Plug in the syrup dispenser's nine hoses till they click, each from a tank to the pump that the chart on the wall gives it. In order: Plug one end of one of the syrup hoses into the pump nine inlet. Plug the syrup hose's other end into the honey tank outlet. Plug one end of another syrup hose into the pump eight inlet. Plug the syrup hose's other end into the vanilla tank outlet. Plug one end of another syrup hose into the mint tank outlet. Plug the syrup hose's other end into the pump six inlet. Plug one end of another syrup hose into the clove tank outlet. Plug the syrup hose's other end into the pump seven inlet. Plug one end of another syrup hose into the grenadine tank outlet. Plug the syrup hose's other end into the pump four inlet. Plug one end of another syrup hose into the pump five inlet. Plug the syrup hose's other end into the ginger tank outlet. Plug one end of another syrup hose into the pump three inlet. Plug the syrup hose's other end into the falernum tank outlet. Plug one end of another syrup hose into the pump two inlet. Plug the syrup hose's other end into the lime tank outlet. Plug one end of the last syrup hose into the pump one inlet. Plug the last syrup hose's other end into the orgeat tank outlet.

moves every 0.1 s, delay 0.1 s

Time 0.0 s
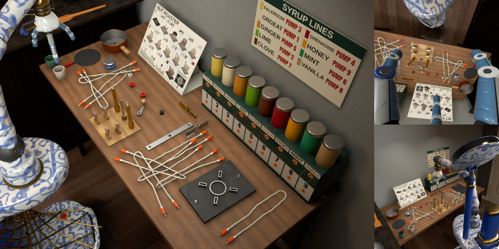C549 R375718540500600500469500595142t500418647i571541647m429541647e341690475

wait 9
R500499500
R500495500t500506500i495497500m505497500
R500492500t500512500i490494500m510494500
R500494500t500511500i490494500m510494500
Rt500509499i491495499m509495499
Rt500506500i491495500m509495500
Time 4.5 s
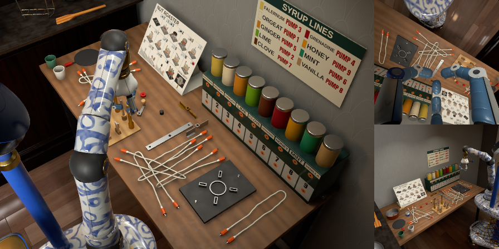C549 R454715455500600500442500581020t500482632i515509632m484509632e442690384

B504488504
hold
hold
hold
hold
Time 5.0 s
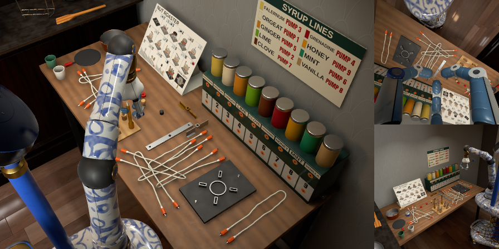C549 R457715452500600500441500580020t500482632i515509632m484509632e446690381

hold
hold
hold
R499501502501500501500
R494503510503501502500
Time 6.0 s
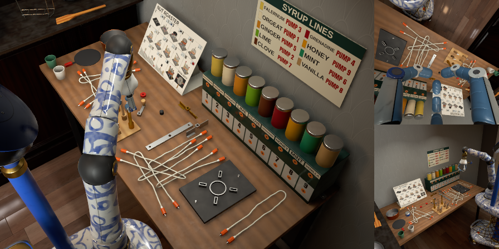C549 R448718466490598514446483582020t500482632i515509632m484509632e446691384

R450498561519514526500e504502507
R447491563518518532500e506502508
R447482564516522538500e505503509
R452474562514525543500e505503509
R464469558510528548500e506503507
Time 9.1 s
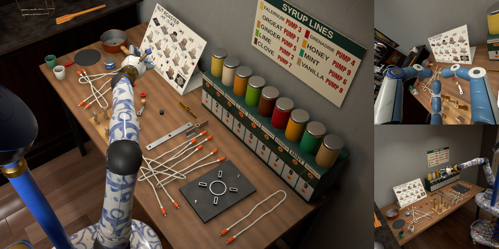C549 R458727530512536593525589462020t500482632i516509632m484509632e461695392

R538523470491512526500
R538523471491513525500
R539524470490514524500
R538524471491514522500e529508485
R538525471491515521500e531510486
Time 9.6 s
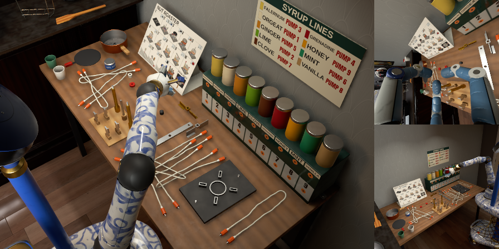C549 R480740513512555582472582449020t500482632i516509632m484509632e471695381

R539526471491515521500e533512486
R539526472492516520500e529512488
R539526472492517518500e528514489
R539526472491517517500
R539526472491517516500e521513492
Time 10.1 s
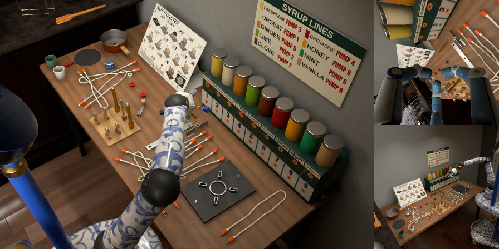C549 R501755497511571570430555454020t500482632i516509632m484509632e487701373

R538526472492518515500e521514492
R538526473492518514500e517513495
R539526473492518514500e513510498
R538526474492518513500
R539526473492519511500
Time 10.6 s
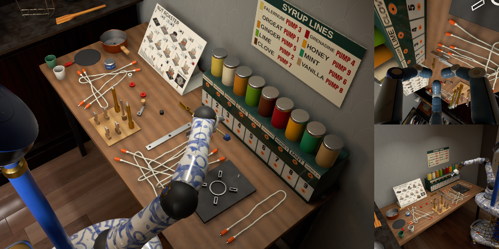C549 R523769482509583555406525476020t500482632i516509632m484509632e497708369

R539526473492519510500
R540525474492519510500
R540525474492520510500
R539525474491521509500
R539524473491521508500
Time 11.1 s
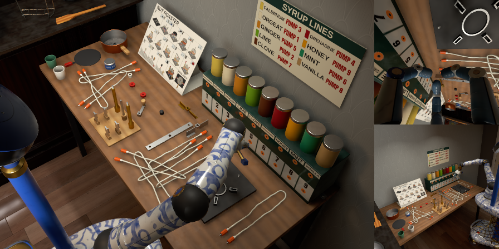C549 R545784467507592539401503510020t500482632i516509632m484509632e505714370

R540524474491521507500
R541524474491523506500
R540524474491524505500
R540524474490524504500
R540524475490525504500
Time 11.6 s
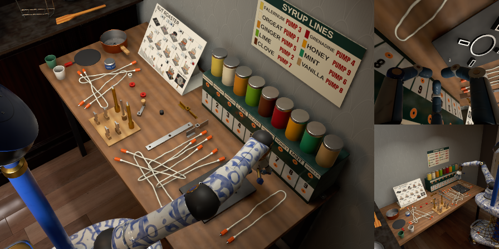C549 R567798451505598520414494551020t500482632i516509632m484509632e513725377

R540525475490525503500
R538525476492518501500
R535526478496509500500
R525524484498503499500
R515520490
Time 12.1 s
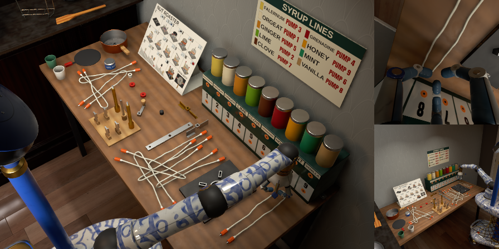C549 R589812437503600504439499579020t500482632i516509632m484509632e521744388

R507511496
R503504499
hold
hold
R500499500
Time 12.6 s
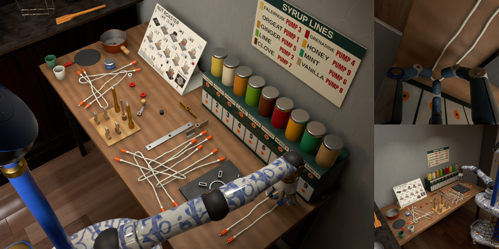C549 R593818434504600503439500579020t500482632i516509632m484509632e522750388

hold
R500499500
hold
R501499500
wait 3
R498508499500497500500
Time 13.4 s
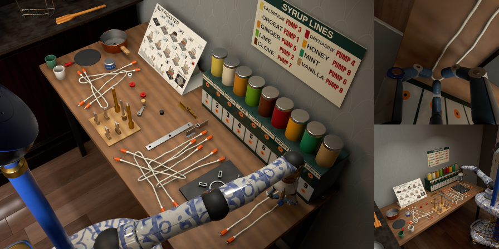C549 R593818434504600503439500579020t500482632i516509632m484509632e522750389

R497516498500495500500
R498518497500495500500
R499517497500495500500
R499516499
R500513500
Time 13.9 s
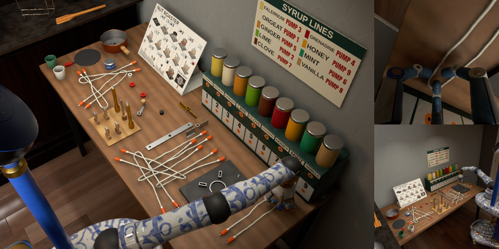C549 R592825433504600503433500574020t500482632i516509632m484509632e523751386

R500508500
hold
hold
Rt500503500i498499500m502499500
Rt500505500i496498500m504497500
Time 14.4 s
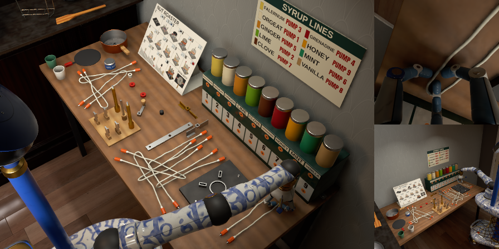C549 R592829433504600503433500574020t500482632i515509632m484509632e524752386

R500500500t500505500
Rt500504500i497498501m504497500
Rt500504500i497498501m504498500
Rt500504500i496498501m504498500
Rt500505500i496497500m505498500
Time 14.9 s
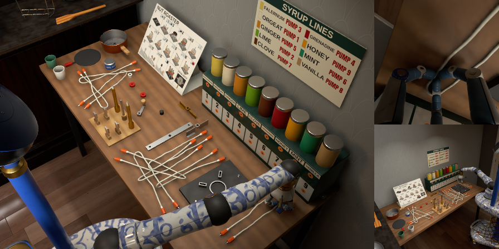C549 R592829433504600503433500574008t500489633i511506633m489506633e524752386

Rt500505500i496497500m505497499
Rt500501499i495497499m502499499
Rt500503498i497498498m504498497
Rt500505496i494496495m507496495
Rt500506496m508496495
R500501500
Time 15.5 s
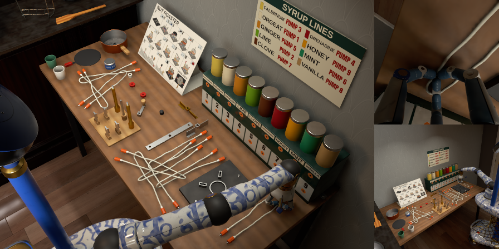C549 R592829433504600503433500574006t500490634i509506634m490506634e524752386

R500497500
R500493500
R500490500
R500489500
R500486500
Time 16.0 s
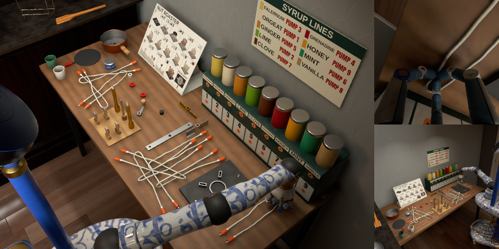C549 R592826433504600503433500574005t500490634i508506633m490506634e523751386

R500484500
R500482500
R500482500
R500489500
R499496500
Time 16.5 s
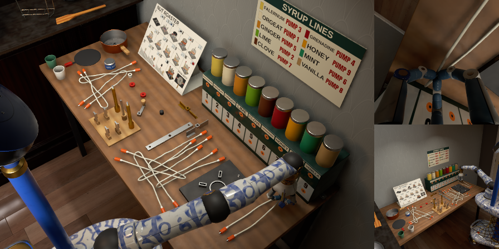C549 R592817433504600503433500574004t500490634i508506633m492505633e522748386

hold
hold
hold
hold
R500501500
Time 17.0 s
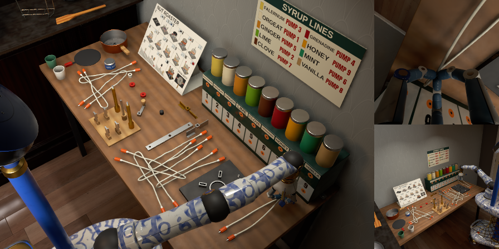C549 R592816433504600503433500574004t500490634i508506633m492505633e522747386

hold
hold
hold
R496489497
R492477494500499500500
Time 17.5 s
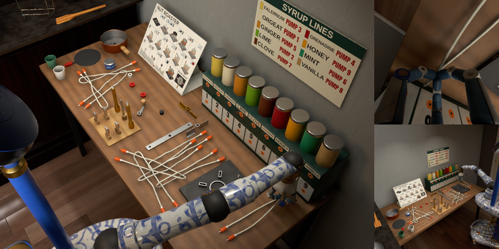C549 R592816433504600503433500574004t500490634i508506633m492505633e522748386

R488464491
R484456490500498500500
R480452489500497500500
R478451489500496500500
R476452488501490498500
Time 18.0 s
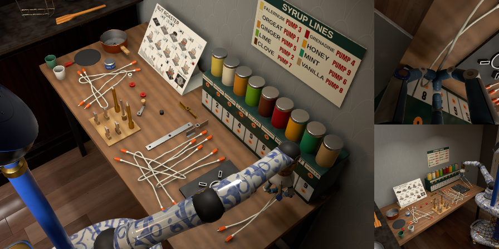C549 R584794428505600503430501571003t500490634i508506633m493505633e516731378

R473452488503484496500
R471454488503482495500
R470455489502481495500e470470471
R469456490502481495500e471475471
R469457491503481495500e473480472
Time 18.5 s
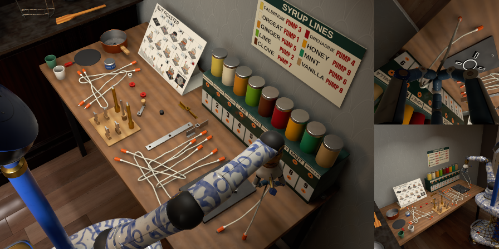C549 R568769422513599510412507547003t500490634i508506633m493505633e501711363

R472462494501479495500e477486477
R476467497499475494500e484492479
R479472499498472493500e488495481
R481475499497470492500e488496484
R481474500497469492500
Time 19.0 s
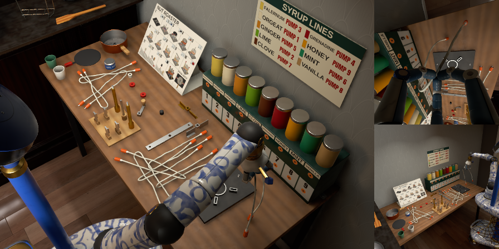C549 R555751420520596517402520503003t500490634i507506633m493505633e489703350

R481473501497469492500
R484474502497470492500
R489477503496470492500
R495483503495471492500
R500488503494471491500
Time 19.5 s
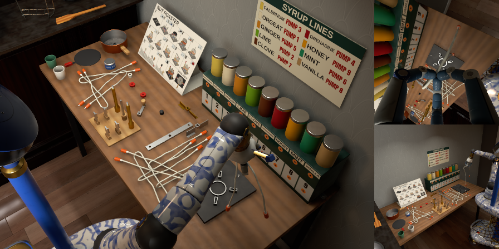C549 R547737421525594524422534448003t500490634i507506633m493505633e484702344

R503492503493470490500
R504495502492471490500
R506496502492472490500
R508495503492471490500
R510496503492471490500
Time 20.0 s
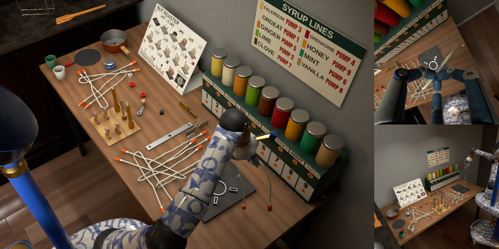C549 R549733422528592525469534411003t500490634i507506633m493505633e490706343

R512497503492471490500
R512498502492471490500
R512498502491471490500e508505504
R513500500490472491500e507504505
R514502500490472491500
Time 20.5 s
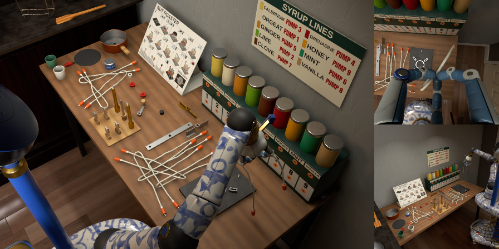C549 R556732424531591527527519406003t500490634i507506633m493505633e497710345

R514504499491476492500
R511503499492482494500
R506501499495490496500
hold
hold
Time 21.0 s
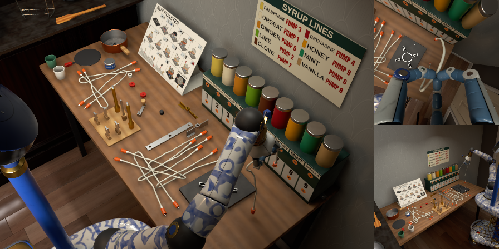C549 R561733423532591525558502419002t500490634i507506633m493505633e501713347

hold
R501510501500499500500
R501522501499498501500
R499533498497498502500
R493540494496498504500
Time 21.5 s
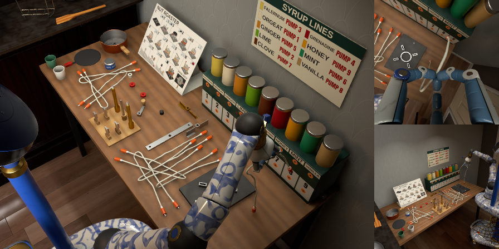C549 R561740423531592524560501420002t500490634i507506633m493505633e502715346

R485542488495499506500
R480541484494500508500
R476539482494500509500
R475538481494500510500
R475538481494500509500
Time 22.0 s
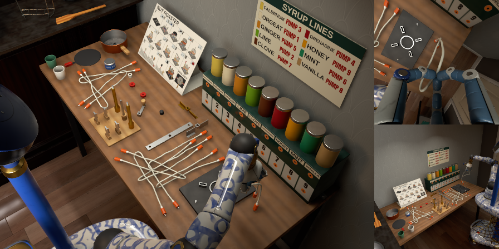C549 R551763415519597515560500420002t500490634i506506633m493505633e503719337

R476538482495500507500
R476539482496499506500
R477540482496500506500
R478540483497500505500e500513484
R478541484497500504500
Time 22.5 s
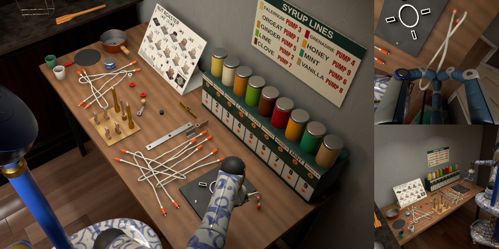C549 R538785405508600506560500420002t500490634i506506632m493505633e501724327

R479541484497500504500
R480541486497500504500
R484536488498500504500
R488531491498500503500
R491526493499500502500
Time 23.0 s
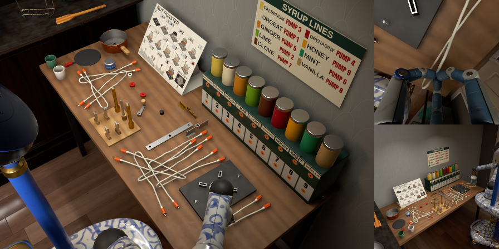C549 R527809397501600501561500420002t500490634i506506632m493505633e502731320

R493524495e504512495
R495523496
R496524497
R496523498
R497519498
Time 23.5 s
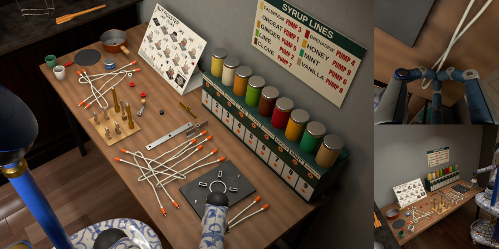C549 R524821395500600501560501420002t500490634i506506632m493505633e504736319

R498511498t500502497i500498498m501498497
Rt500496498i505501499m496501499
Rt500493499i509503500m492503500
Rt500492500i509504502m491504501
Rt500495500m494503501
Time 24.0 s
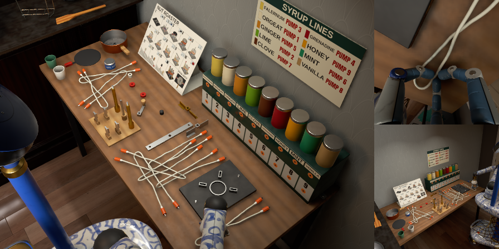C549 R524825394500600501561501420012t500485632i512507632m488507632e505737319

hold
hold
hold
hold
R503495502501506498500
R506491503502512496500
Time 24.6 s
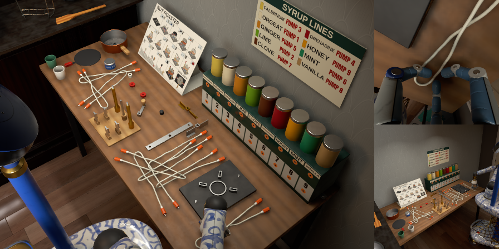C549 R524825394500600501560501420021t500482632i516509633m484509633e505737319

R511488506504519494500e494491500
R518486509505525493500e495490502
R524485511507528493500e496489505
R527485514508529493500e497488506
R529486515509528493500e500490509
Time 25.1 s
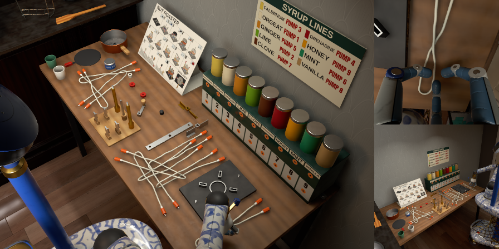C549 R534817399513599508520505402021t500482632i516509633m484509633e502732320

R531487516510528493500e502493511
R533490517511528494500
R534493518512527494500
R534496519513527494500
R533499519514527495500e510503513
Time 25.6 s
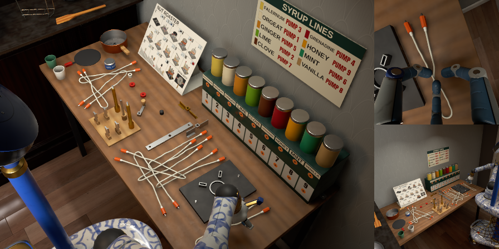C549 R552812409530594516469525408021t500482632i516509633m484509633e504728326

R532502519515526495500e512507512
R529506518515525495500e512508512
R524508517516525496500e511509510
R520509515517524497500e510511507
R515509510514519497500e509511504
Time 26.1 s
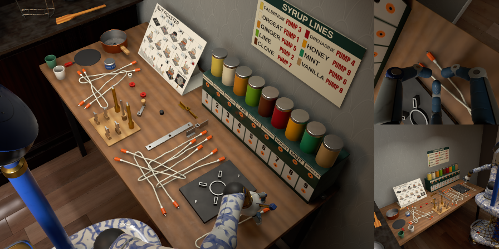C549 R568814420545586523433550445021t500482632i516509633m484509633e511732333

R509509506510512498500
R503506503505506499500
hold
R500500500
hold
